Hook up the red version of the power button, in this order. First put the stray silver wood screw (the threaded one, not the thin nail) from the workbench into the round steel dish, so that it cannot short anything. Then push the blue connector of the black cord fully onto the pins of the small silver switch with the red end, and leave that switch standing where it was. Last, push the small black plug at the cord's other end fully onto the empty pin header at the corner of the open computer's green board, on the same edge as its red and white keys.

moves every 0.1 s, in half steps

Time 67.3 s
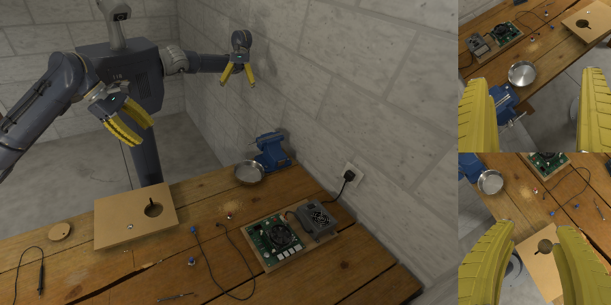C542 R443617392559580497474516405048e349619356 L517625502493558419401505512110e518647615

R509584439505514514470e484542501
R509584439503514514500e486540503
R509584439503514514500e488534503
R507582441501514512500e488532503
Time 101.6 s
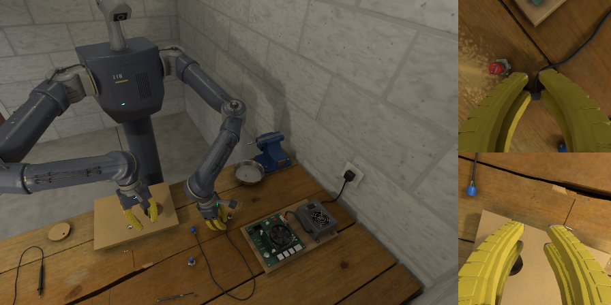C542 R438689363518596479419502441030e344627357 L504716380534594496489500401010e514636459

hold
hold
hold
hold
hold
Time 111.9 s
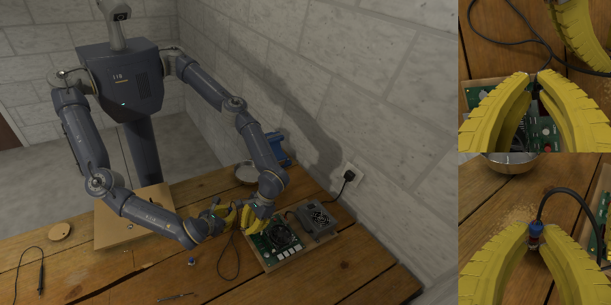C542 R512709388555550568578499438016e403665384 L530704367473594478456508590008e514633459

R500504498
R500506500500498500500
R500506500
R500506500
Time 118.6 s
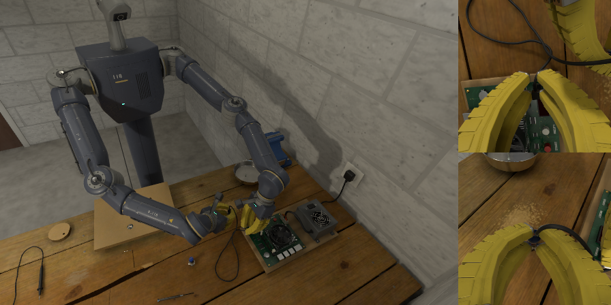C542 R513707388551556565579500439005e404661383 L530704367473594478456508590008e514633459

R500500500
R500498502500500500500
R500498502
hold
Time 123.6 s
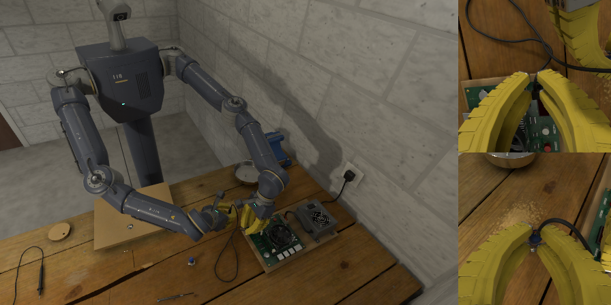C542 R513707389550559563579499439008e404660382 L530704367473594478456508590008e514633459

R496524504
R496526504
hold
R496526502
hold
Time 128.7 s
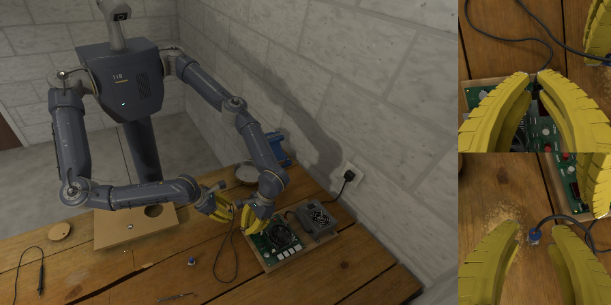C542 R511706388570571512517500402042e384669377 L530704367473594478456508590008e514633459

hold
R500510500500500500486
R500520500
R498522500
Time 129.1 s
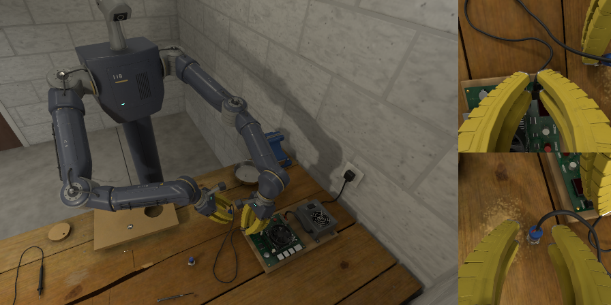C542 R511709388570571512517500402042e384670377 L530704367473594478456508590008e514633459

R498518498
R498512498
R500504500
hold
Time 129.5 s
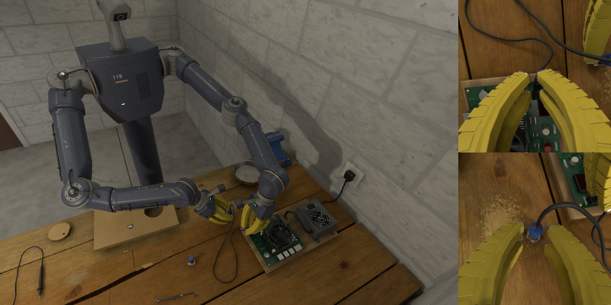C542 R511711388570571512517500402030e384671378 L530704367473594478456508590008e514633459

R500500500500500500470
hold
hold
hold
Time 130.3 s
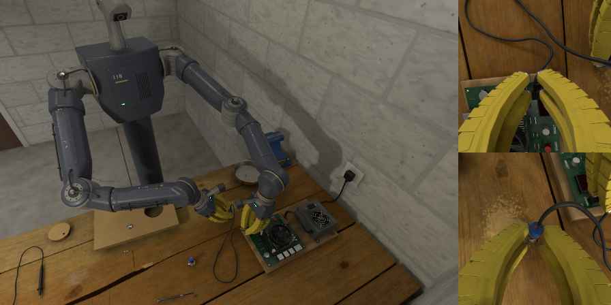C542 R511711389570571512517500402016e384671378 L530704367473594478456508590008e514633459

R499494530
R499498530500496500500
R499502514502482500500
R501500494502468500500
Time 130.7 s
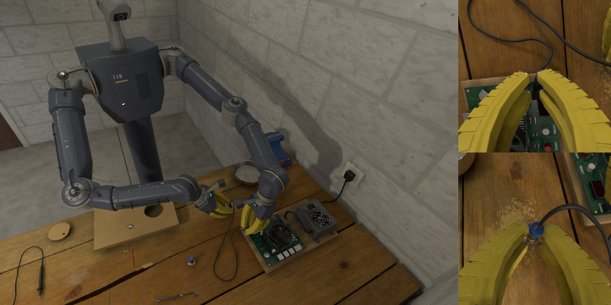C542 R511711394568571518526500403016e384671378 L530704367473594478456508590008e514633459

R502498478500456500500
R502498476500448500500e535450487
R502498476500452500500e544452494
R502498480500462500500e542466502
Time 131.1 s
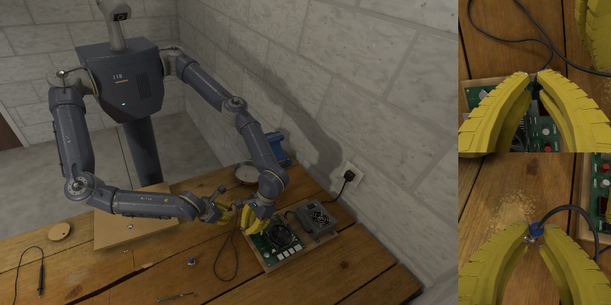C542 R511710389558571541557500418016e391662376 L530704367473594478456508590008e514633459

R503502490500474500500
R501504494500486500500
R500504498
hold
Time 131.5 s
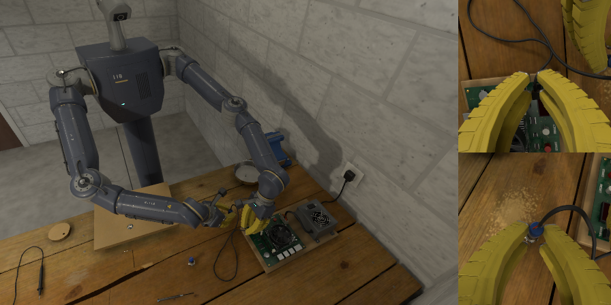C542 R512711388554570546565500424016e396660377 L530704367473594478456508590008e514633459

hold
hold
R498502500494500497500
R496504502491500491500
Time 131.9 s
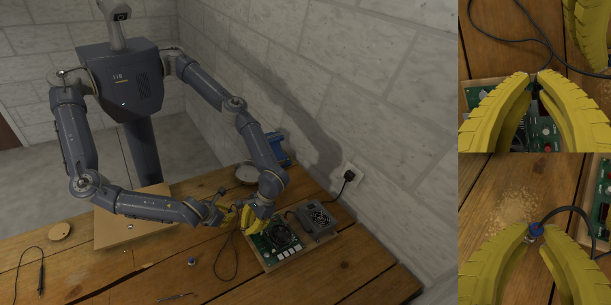C542 R511711388555571544565497424016e395660377 L530704367473594478456508590008e514633459

R496502502491500489500
R498502502493500491516
hold
hold
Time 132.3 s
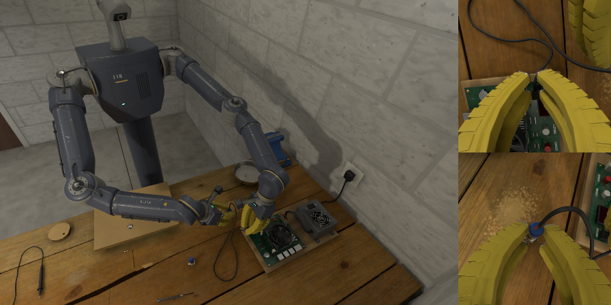C542 R511711388559569541564490424016e391662376 L530704367473594478456508590008e514633459

hold
hold
hold
hold
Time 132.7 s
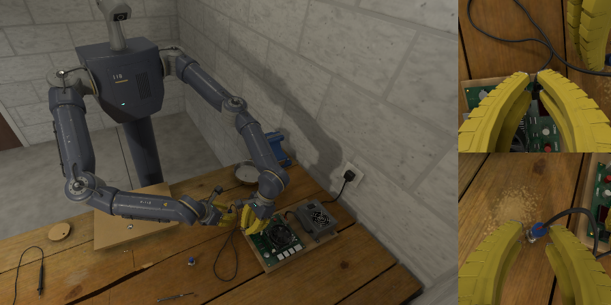C542 R511711388559569541564490424034e391662376 L530704367473594478456508590008e514633459

hold
L498508500
L496514500
L496516498
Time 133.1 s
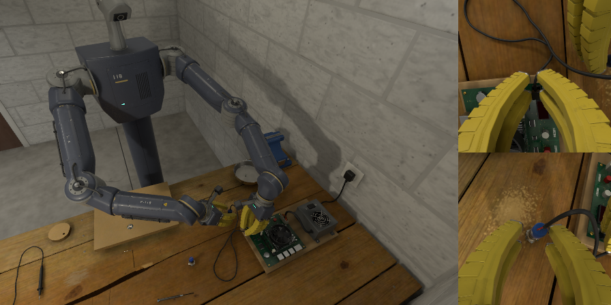C542 R511711388559569541564490424034e391662376 L529706367473594478456508590008e513634459

L498510498
L498506500
hold
hold
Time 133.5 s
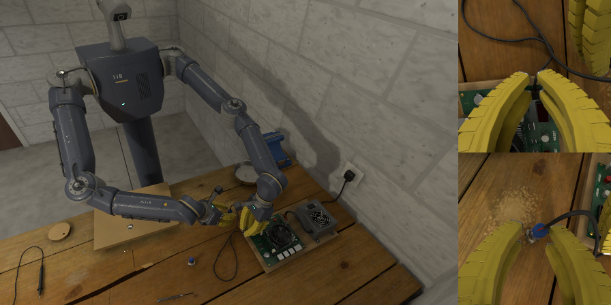C542 R511711388559569541564490424034e391662376 L529707367473594478456508590008e513635458

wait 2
L500502500
L500504500
L500506500
L500506500
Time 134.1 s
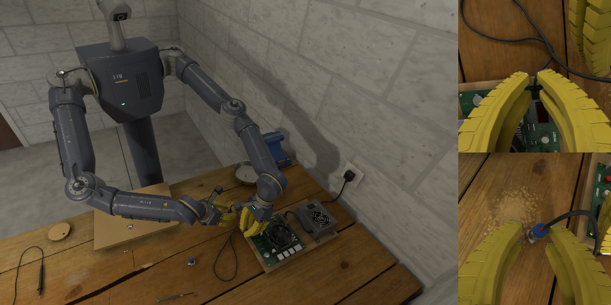C542 R511711388559569541564490424034e391662376 L529708367472594478456508590008e513636458

L500506500
hold
hold
hold
L500504500
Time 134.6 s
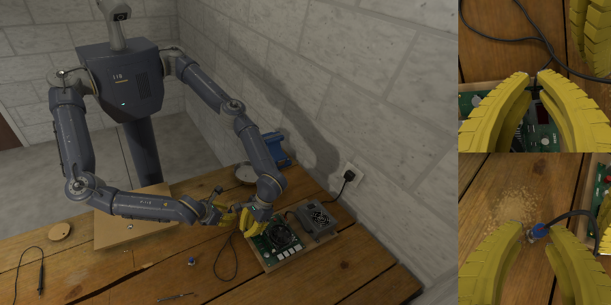C542 R511711388559569541564490424034e391662376 L529708367473594478456508590008e512636458

L500506500
L500508500
L500510500
L500512500
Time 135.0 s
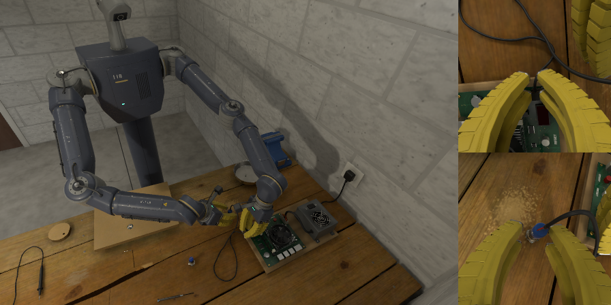C542 R511711388559569541564490424034e391662376 L529709367473594478456508589009e511636457

L500514502
L500514502
hold
hold
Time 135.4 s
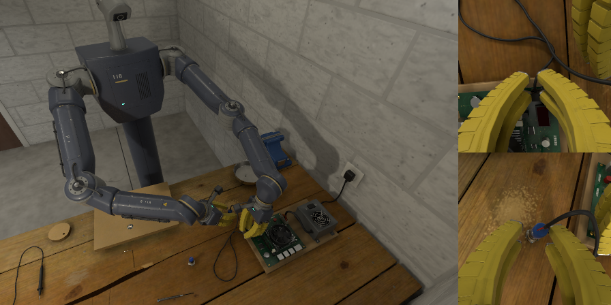C542 R511711388559569541564490424034e391662376 L529709367473594478456508590009e511637457

L500510502
L500506502
L500504502
L500502502
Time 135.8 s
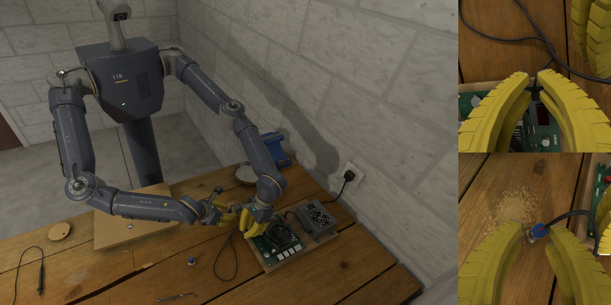C542 R511711388559569541564490424034e391662376 L529709367473594478456508589009e511636457

L500500502
L500500502
L500500500
hold
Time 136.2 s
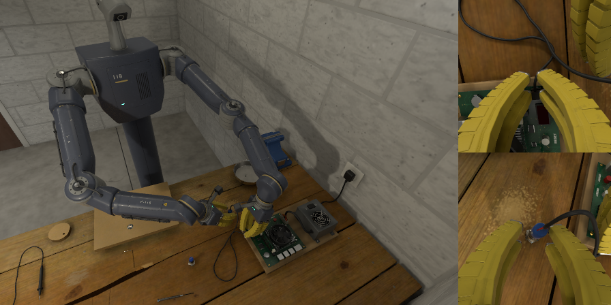C542 R511711388559569541564490424034e391662376 L529709367473594478456508590008e512636457

hold
L500498500
L500496500
hold
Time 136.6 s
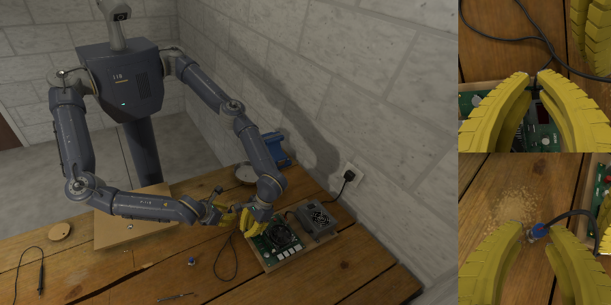C542 R511711388559569541564490424034e391662376 L529709367473594479456508590008e512636457

hold
R500500500500500500466 L500498500500500500512
L500500500
hold
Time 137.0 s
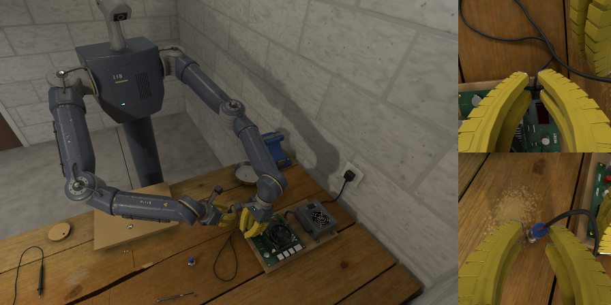C542 R511711388559569541564490424034e391662376 L529708367472594479456508590016e511636457

L500496500
L500476500
L500452502
L503428508
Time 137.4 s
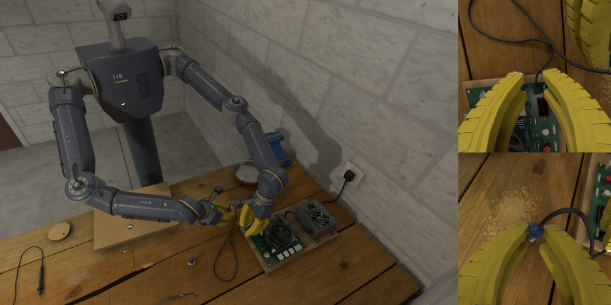C542 R511711388559569541564490424016e391662376 L529701367473594478456508590022e514633459

L505416514500500500500
L515422531499500492500
L521438550499498484500
L526448568498498480500
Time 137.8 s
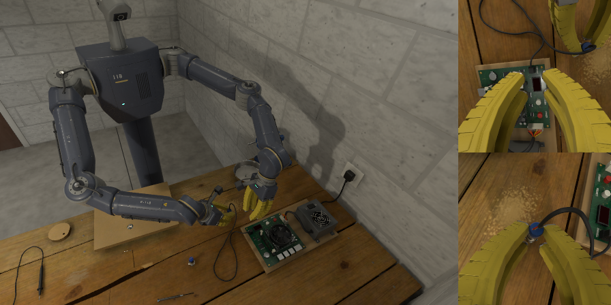C542 R511711388559569541564490424016e391662376 L532686376481596477456512589022e528621471

L529454578500498478500
L531458582500496476500
L532460584500496476500
L531458582500498476500
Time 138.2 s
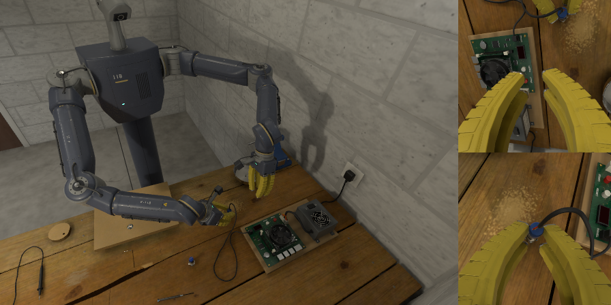C542 R511711388559569541564490424015e391662376 L539676393500597476457522588022e540610491

L533458581500498476500
L531462576500498478500
L526466566500498482500
L521474550503498486500
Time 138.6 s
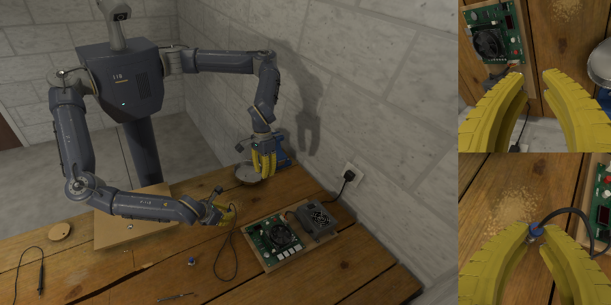C542 R511711388559569541564490424015e391662376 L545668409516596475460529587022e546601507

L515482537503498490500
L510490519
L505496508500500498500
hold
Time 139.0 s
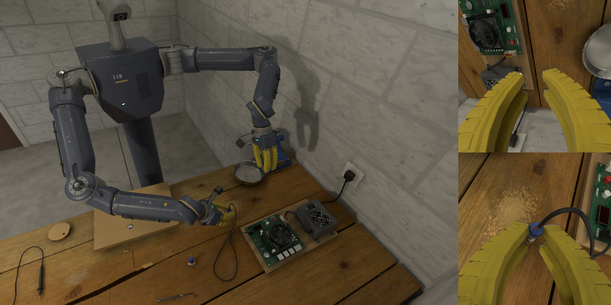C542 R511711388559569541564490424015e391662376 L546666413520595476460530587022e547599512

hold
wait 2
R499496510
R496492520
R495494535
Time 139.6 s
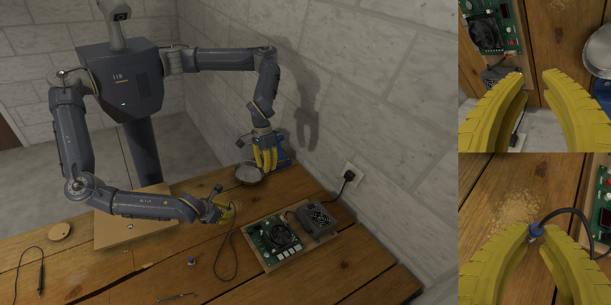C542 R511710390559569541564490424015e390662376 L546666413520595476460530587022e547599512

R494496547
R494498549
R495500535
R500502502500500500500
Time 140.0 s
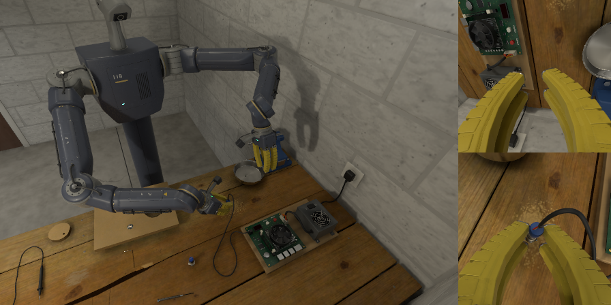C542 R509710399559569541564490424015e388664375 L546666413520595476460530587022e547599512

R505500471498500500500
R508498457
R510500455498500500500
R508500459496500500500
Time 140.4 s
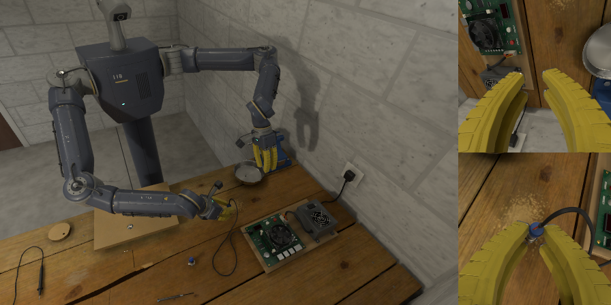C542 R511710393559570541564490424015e390662376 L546666413520595476460530587022e547599512

R507500467
R504504480
R503508490500502500520
R500506498
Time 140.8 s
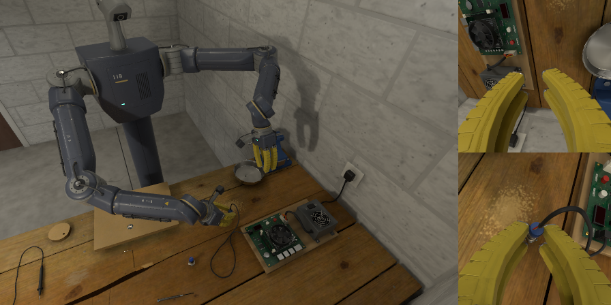C542 R512711387559570540564489424015e392661376 L546666413520595476460530587022e547599512

hold
hold
hold
hold
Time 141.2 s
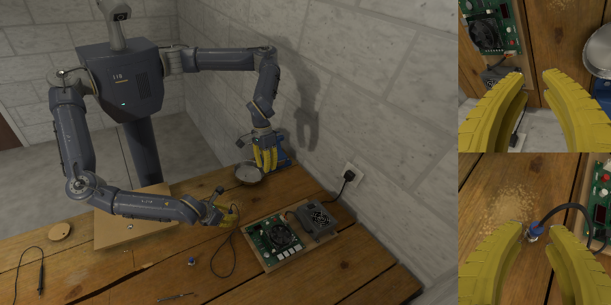C542 R512711387559570539564489424037e392661376 L546666413520595476460530587022e547599512

hold
hold
R489490491
R476480482
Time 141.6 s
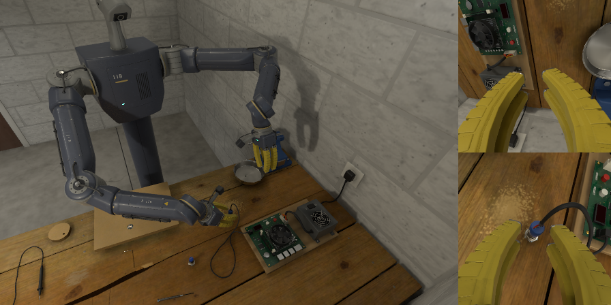C542 R511711386559570539564489424037e391661375 L546666413520595476460530587022e547599512

R468472481
R464468483
R454454480
R440440477498498502500
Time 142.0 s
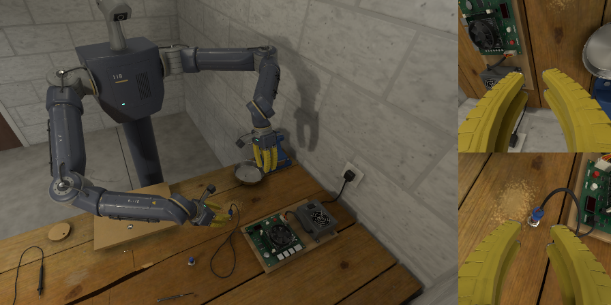C542 R503703382559570539564488424037e382657370 L546666413520595476460530587022e547599512

R428436478491500507500
R420440483479504514500
R412448486468506521500
R406454486458508528500
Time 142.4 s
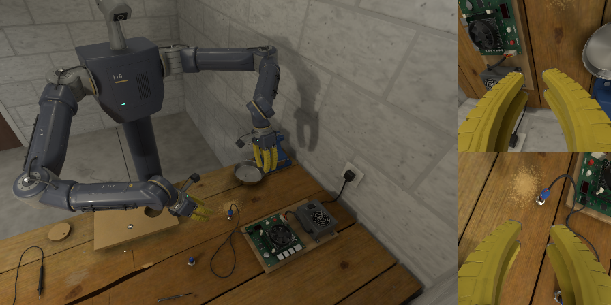C542 R486690378554580526563482424037e368643361 L546666413520595476460530587022e547599512

R404456486454508530500
R405456488455508532500
R413462490458508530500
R425466489464508525500
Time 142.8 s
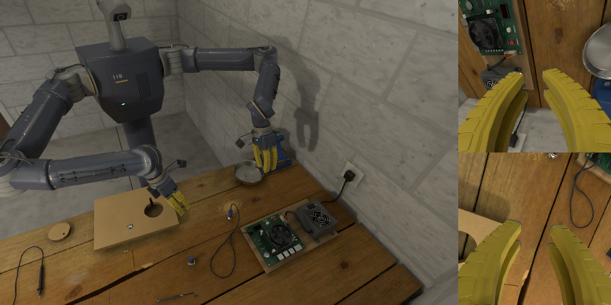C542 R468682375539592497562471427037e361622357 L546666413520595476460530587022e547599512

R441474491472506521500
R459482494481504516500
R480492498489502509500
hold
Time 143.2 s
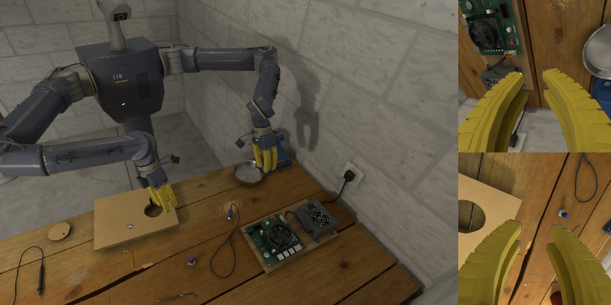C542 R456676373527594478563465431037e360612357 L546666413520595476460530587022e547599512

R500500500
hold
hold
hold
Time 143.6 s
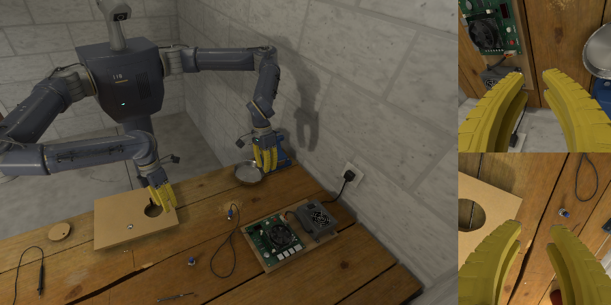C542 R456676373526594477563465431037e360611357 L546666413520595476460530587022e547599512

hold
hold
hold
hold
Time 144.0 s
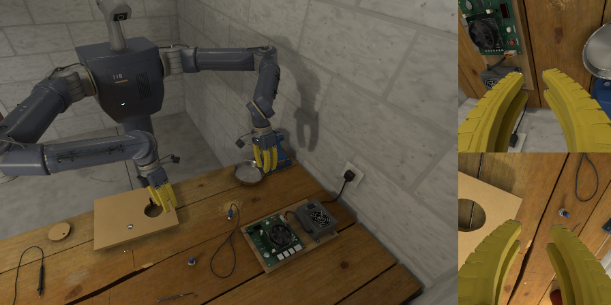C542 R456676373526594477564465431037e360611357 L546666413520595476460530587022e547599512

hold
hold
hold
hold
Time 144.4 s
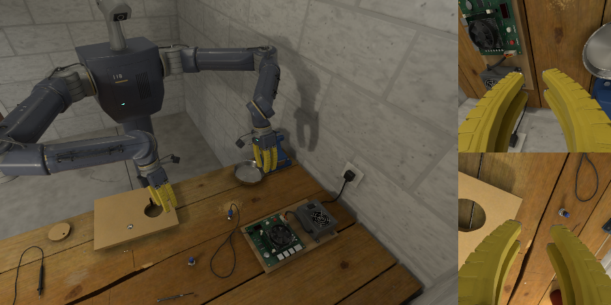C542 R456676373526594477564465431037e360611357 L546666413520595476460530587022e547599512

done
